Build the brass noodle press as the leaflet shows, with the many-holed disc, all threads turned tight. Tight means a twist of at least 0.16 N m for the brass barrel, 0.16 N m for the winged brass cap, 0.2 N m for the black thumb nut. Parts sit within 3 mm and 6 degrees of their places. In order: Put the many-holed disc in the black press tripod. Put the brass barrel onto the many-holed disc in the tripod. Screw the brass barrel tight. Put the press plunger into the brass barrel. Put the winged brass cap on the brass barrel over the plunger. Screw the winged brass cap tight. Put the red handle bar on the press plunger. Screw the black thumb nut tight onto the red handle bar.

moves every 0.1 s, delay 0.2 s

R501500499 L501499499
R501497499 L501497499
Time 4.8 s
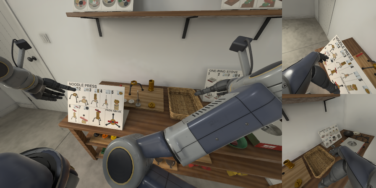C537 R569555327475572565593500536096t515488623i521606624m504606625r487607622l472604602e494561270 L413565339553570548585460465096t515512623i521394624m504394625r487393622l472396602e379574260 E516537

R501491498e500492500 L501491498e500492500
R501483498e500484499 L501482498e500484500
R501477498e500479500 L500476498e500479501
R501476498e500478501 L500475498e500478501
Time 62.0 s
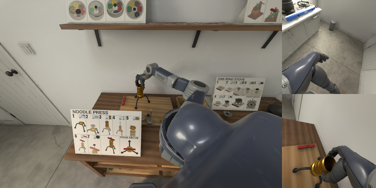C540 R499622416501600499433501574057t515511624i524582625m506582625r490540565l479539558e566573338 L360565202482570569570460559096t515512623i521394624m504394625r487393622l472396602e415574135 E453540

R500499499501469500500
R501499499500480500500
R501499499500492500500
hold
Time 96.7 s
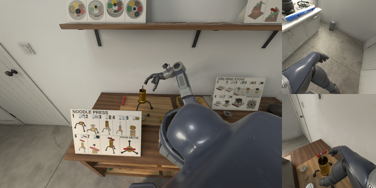C540 R519606395450580467444499583088t515496624i523598625m506598625r490540566l479539560e569601324 L360565202482570569570460559096t515512623i521394624m504394625r487393622l472396602e415574135 E453540

R525527472507484493500e508511483
R525530470507483493500e508513480
R524533469507483494500e507514478
R523534470508484494500
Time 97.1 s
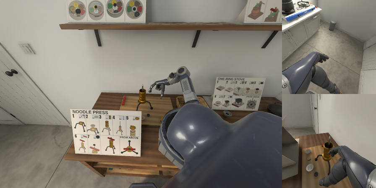C540 R530617384468588466426499567088t515496624i523598625m506598625r490540566l479539560e573604317 L360565202482570569570460559096t515512623i521394624m504394625r487393622l472396602e415574135 E453540

R521533473509484494500
R519531475508484495500
R516529478508484496500
R514528481509483496500
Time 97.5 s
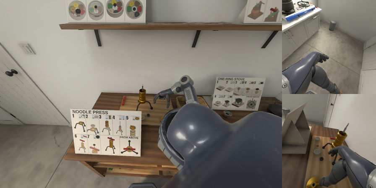C540 R540633372484595471411499546088t515496624i523598625m506598625r490540566l479539560e575611307 L360565202482570569570460559096t515512623i521394624m504394625r487393622l472396602e415574135 E453540

R511526484510483497500
R509524487510484497500
R507521490510484498500
R504518492510484499500
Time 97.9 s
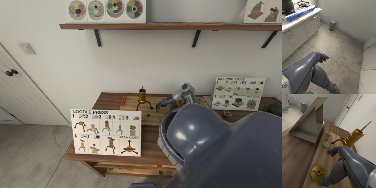C540 R546645364495598483403499523088t515496624i523598625m506598625r490540566l479539560e575616299 L360565202482570569570460559096t515512623i521394624m504394625r487393622l472396602e415574135 E453540

R503515494508486499500e493508495
R502512496507488500500e491508497
R501508498505492500500e494505498
R501505499503495500500e497502499
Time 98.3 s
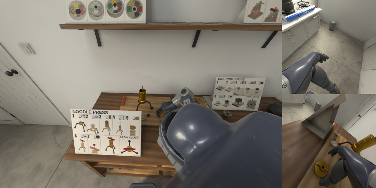C540 R547653362499600496400499500088t515496624i523598625m506598625r490540566l479539560e572620295 L360565202482570569570460559096t515512623i521394624m504394625r487393622l472396602e415574135 E453540

hold
hold
hold
hold
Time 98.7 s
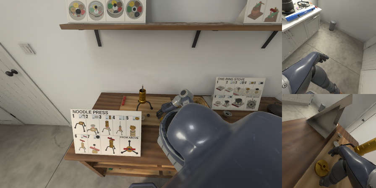C540 R548655362499600500400499494088t515496624i523598625m506598625r490540566l479539560e571621294 L360565202482570569570460559096t515512623i521394624m504394625r487393622l472396602e415574135 E453540

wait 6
R501504500t500506500i500495500m500494500
R501510500
R501518500t500506500
R501523500t500504500i500496500m500496500
R500520500t500504500i500499500m500498500
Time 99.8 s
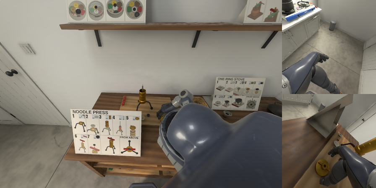C540 R548657362499600500400499494079t515500624i523594626m506593625r490540566l479539560e570622294 L360565202482570569570460559096t515512623i521394624m504394625r487393622l472396602e415574135 E453540

R500513499t500508500i500497500m500496500r500501498l500500498
R501507499t500502500i500499500m500499500r500500501l500500499
Rt500499500i500498500l500500501
Rl500500501
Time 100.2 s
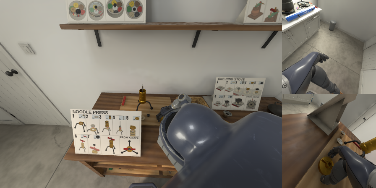C540 R548665362499600499400499494070t515505624i523591625m506590625r490540565l479539559e568623294 L360565202482570569570460559096t515512623i521394624m504394625r487393622l472396602e415574135 E453540

Rt500497500
Rt500504500i500496500m501496500
Rt500512500i500488500m500488500
hold
Rt500501500i500498500m500497500
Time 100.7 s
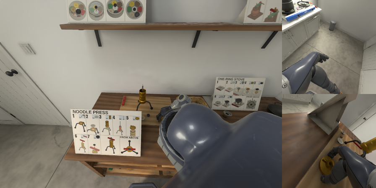C540 R548666362499600500400499494068t515506624i523589625m506589625r491540566l479539560e568623294 L360565202482570569570460559096t515512623i521394624m504394625r487393622l472396602e415574135 E453540

Rt500511500i500497500m500498500r500501498l500500499
Rt501522497i499492499m500493498r500500497l501500497
Rt502531495i499487499m500489498
Rm500488497r500500497
Rt502531494i499484498m500485497r500500497l501500497
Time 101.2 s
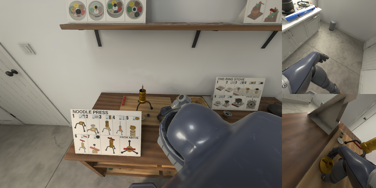C540 R548666362500600500400500494057t515511625i523582626m506582625r491540565l479539558e568623294 L360565202482570569570460559096t515512623i521394624m504394625r487393622l472396602e415574135 E453540

R499499500
R499493500r499500497
R499484500m500486497r499500497l500500498
R494470505
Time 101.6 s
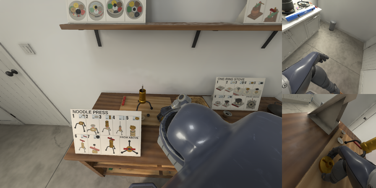C540 R548665362500600500400500494055t515512625i524582626m506581625r491540561l480539555e568623294 L360565202482570569570460559096t515512623i521394624m504394625r487393622l472396602e415574135 E453540

R488458510r500501497l500501498e509488516
R483452514e509484522
R480452516e506482526
R478452518r500501499l500501499e504480530
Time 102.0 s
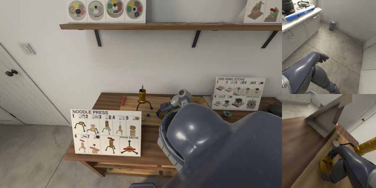C540 R545654365499600500400499494055t515512625i524582626m506581625r490540558l479540553e570620297 L360565202482570569570460559096t515512623i521394624m504394625r487393622l472396602e415574135 E453540

R478453519
R477453519
R476453519t503531494r499501499l500501499
R476454520e499467531
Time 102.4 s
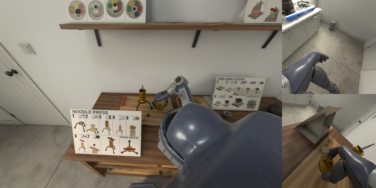C540 R536633372500600499400500494055t515512625i524582626m506581625r490541557l479541551e572612310 L360565202482570569570460559096t515512623i521394624m504394625r487393622l472396602e415574135 E453540

R476455520e501461530
R475455520e498459529
R473457521e493457529
R472458523e484460529
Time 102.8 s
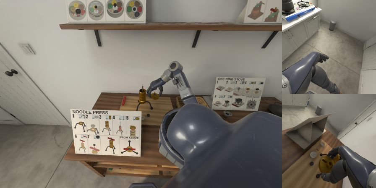C540 R525613382500600499400500494055t515512625i524582626m506581625r490542556l478542551e572598324 L360565202482570569570460559096t515512623i521394624m504394625r487393622l472396602e415574135 E453540

R471463524e476466527
R470478524e473474523
R472494522e474484517
R483507514501500500500e484496509
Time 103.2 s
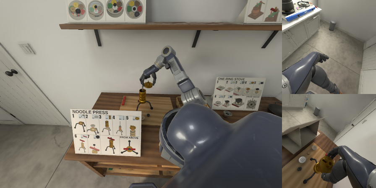C540 R512595392499600499400499494055t516512625i524582626m506581625r490542556l478542551e565580337 L360565202482570569570460559096t515512623i521394624m504394625r487393622l472396602e415574135 E453540

R495512505
R501508500
R502502498
hold
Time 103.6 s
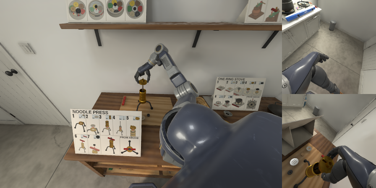C540 R504597399500600499400500494055t516512625i524582626m506581625r490542556l478542551e558577341 L361565202482570569570460559096t515512623i521394624m504394625r487393622l472396602e416574134 E453540

hold
R500498499
hold
hold
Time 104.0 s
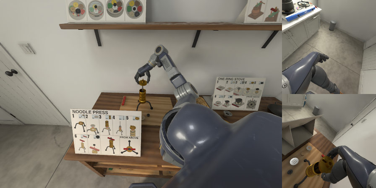C540 R504597399499600500400499494055t516512625i524582626m506581625r490542556l478542551e558578341 L360564202481570569570460559096t515512623i521394624m504394625r487393622l472396602e415574135 E453540

hold
R500500498
R499502498
R498503498
R499504498
R500504498
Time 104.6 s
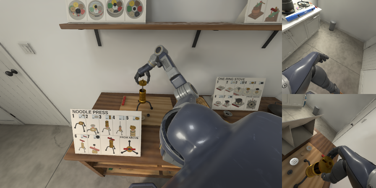C540 R504598399499600500400499494055t516512625i524582626m506581625r490542556l478542551e558578341 L360564202482570569570460559096t515512623i521394624m504394625r487393622l472396602e415574135 E453540

R501504499
R501504499
R501504499
R500504499
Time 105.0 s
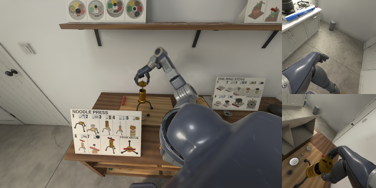C540 R504600398499600500400499494055t516512625i524582626m506581625r490542556l478542551e558580340 L360564202482570569570460559096t515512623i521394624m504394625r487393622l472396602e415574135 E453540

R500504499
R500504499
R501504498
R501504498
